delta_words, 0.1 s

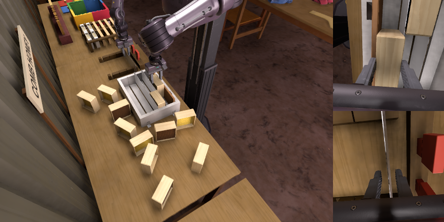R -284 831 1191, 1 100 0, 88 0 48, 25. L -55 768 852, 1 100 0, -87 0 -49, 45. Base. Camera 908, 1 78 62, 100 -1 0

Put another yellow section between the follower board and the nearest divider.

R down 20 tipaway 0 L down 15 tipaway 0 close 10 B500500500
